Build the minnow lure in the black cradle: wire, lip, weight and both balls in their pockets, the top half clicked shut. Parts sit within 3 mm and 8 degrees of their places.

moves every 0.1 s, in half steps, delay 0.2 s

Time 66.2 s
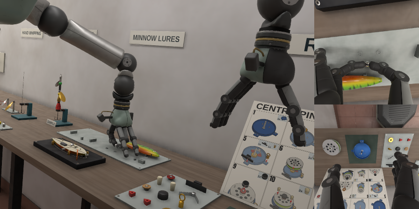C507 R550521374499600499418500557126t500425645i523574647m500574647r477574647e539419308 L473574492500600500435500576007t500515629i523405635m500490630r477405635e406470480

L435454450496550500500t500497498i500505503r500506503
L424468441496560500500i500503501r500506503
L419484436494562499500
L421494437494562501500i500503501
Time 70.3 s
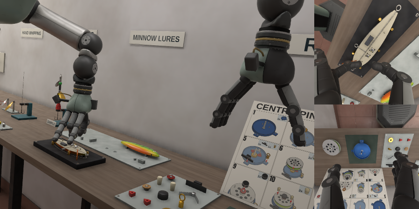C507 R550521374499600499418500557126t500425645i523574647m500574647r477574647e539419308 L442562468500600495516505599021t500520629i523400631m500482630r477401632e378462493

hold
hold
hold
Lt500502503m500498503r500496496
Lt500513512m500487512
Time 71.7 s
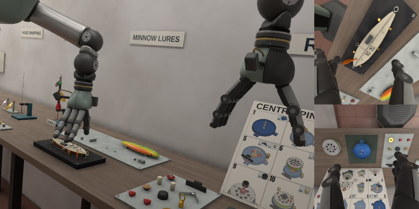C507 R550521374499600499418500557126t500425645i523574647m500574647r477574647e539419308 L442560468500600495516505599126t500574645i523400631m500426646r477402633e378460493

L500478502500502500500t500493500m500508500
L513478508500506500500t500490500m500510500
L530486516502510500500t500489500m500510500
L557492527502516498500t500491500m500510500
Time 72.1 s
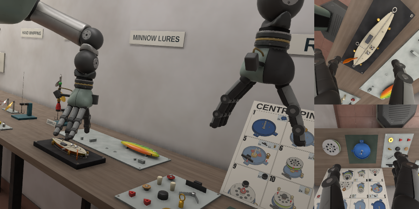C507 R550521374499600499418500557126t500425645i523574647m500574647r477574647e539419308 L443558468500600495516505599124t500572645i523398630m500431647r477402633e378459493

L578496537502522498500t500493500m500510500
L590498544502526500500t500494500m500511500e583484477
L593500547504528498500t500494500m500511500e592484470
L593498547504528498500t500493499m500511500
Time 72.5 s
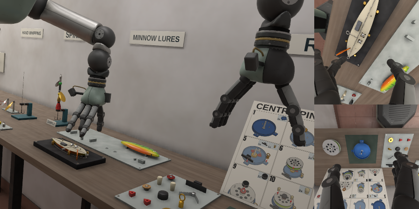C507 R550521374499600499418500557126t500425645i523574647m500574647r477574647e539419308 L454556474499600496528504596100t500560646i523397629m500443647r477402633e389457491

L596498545504528498500t500493499m500511500
L595504547504528496500t500492499m500510500
L588514544502526496500t500492500m500505500
L570524536502522498500t500491500m500503500e597516410
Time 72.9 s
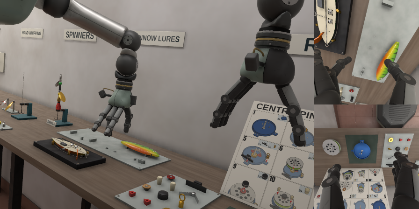C507 R550521374499600499418500557126t500425645i523574647m500574647r477574647e539419308 L476556484499600498548502588079t500553645i523397629m500457647r477402633e409455483

L551534528502516498500t500491500e587530403
L534528520504510496500t500502500m500503500e562540416
L517518510t500498500i500503503m500508499r500497498e535536442
L502510504502502498500i500499500m500501500r500495496e516520470
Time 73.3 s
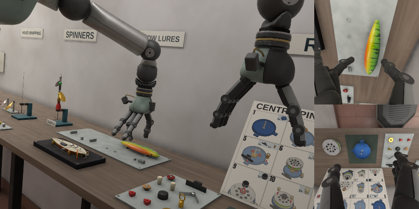C507 R550521374499600499418500557126t500425645i523574647m500574647r477574647e539419308 L492562492499600499562501578065t500544645i523397629m500462647r477402633e430458465

Lt500495500m500498500
L496498500t500495500i500499499
Lt500499500m500501500r500499499
Lt500498500m500499500
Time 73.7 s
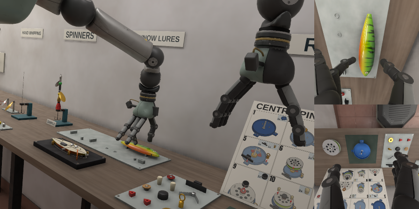C507 R550521374499600499418500557126t500425645i523574647m500574647r477574647e539418308 L495565493500600500564499577060t500543645i523398630m500465647r477399630e434463458

Lt500498500r500499499
Lr500498498
L492500499
L490510499500498500500
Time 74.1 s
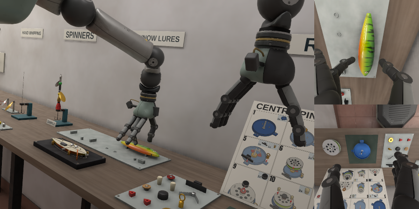C507 R550521374499600499418500557126t500425645i523574647m500574647r477574647e539419308 L496565493500600501564499577059t500540645i523398630m500464647r477399631e434463457

L488520497498496498500
L490528497
L492526501e504530478
L494520495e506520485
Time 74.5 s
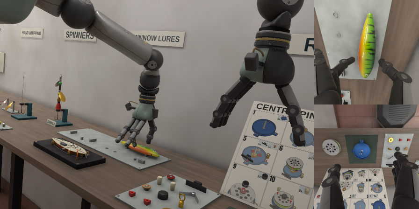C507 R550521374499600499418500557126t500425645i523574647m500574647r477574647e539419308 L495567493501600500563500578058t500539645i523398630m500463647r477399631e434465456

L496510498e501510492
L494504497e500506496
Le500504498
hold
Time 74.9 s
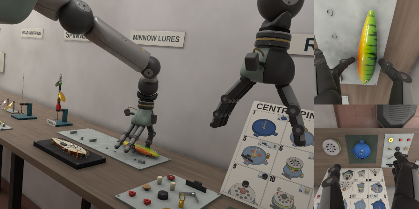C507 R550521374499600499418500557126t500425645i523574647m500574647r477574647e539419308 L495572494501600500563499578058t500539645i523398630m500463647r477399631e435469454

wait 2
Li500499499m500501500r500498498
Lt500496500m500504500
Lt500492500m500508500e500496504
L494496495t500489500m500510500
Lt500488500m500510500
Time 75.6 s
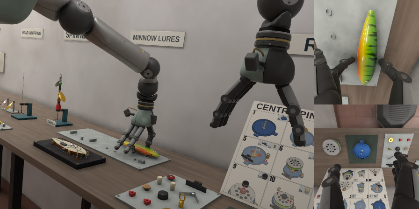C507 R550521374499600499418500557126t500425645i523574647m500574647r477574647e539419308 L495573494501600500563499578057t500538645i523399631m500464647r477400631e435469454

L496496498t500494499i500499499m500509498r500498499
Lt500488496i500502502m500522493r500501501
Lt500480493i500505504m500534487r500505504
Li500507506r500506505
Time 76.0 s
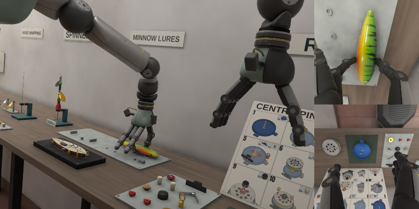C507 R550521374499600499418500557126t500425645i523574647m500574647r477574647e539419308 L495573494501600500563499578045t500532646i523399631m500469647r477399631e434468455

L494492497t500477493i500507505m500534487r500506505
L492486497t500478493i500507505r500506505
L486474498i500506504r500506504
L481462494i500506504
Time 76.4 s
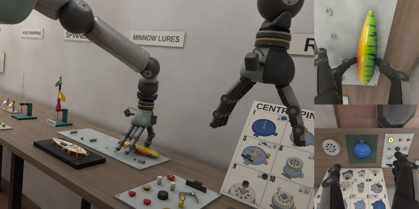C507 R550521374499600499418500557126t500425645i523574647m500574647r477574647e539419308 L495572493501600500563499578043t500531645i523406636m500471646r477405635e434468455

L463460486500500502500i500505503r500504502
L444468476i500504502r500505503
L427478468r500506503
L414488460i500503501r500506503
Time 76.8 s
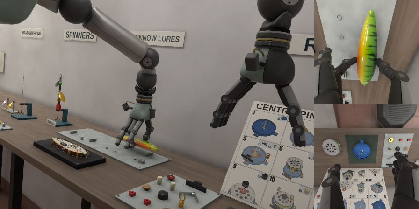C507 R550521374499600499418500557126t500425645i523574647m500574647r477574647e539419308 L491566492501600500563499578043t500531645i523413641m500471646r477411640e428459466

L406496457i500504502
L404498455i500504502r500505502
L406498457i500504502
L406500459
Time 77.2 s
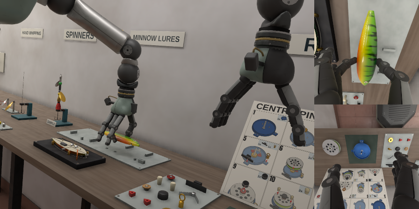C507 R550521374499600499418500557126t500425645i523574647m500574647r477574647e539419308 L474563485501600501562499578043t500531645i523417643m500471646r477418643e410452483

L404500457
L404498457
L414498462
L425500467e452494513
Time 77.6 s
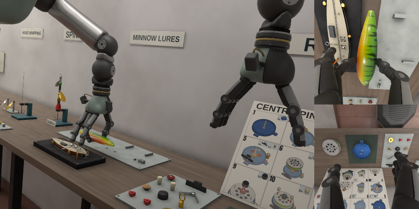C507 R550521374499600499418500557126t500425645i523574647m500574647r477574647e539419308 L454563476501600500562499578043t500531645i523421645m500471646r477421644e393450491

L444504476
L465510486
L485514492
L494516497
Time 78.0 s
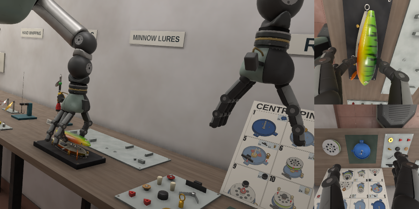C507 R550521374499600499418500557126t500425645i523574647m500574647r477574647e539419308 L438564469501600500563499578043t500531645i523421645m500471646r477421644e382449494

L496510500
hold
hold
hold
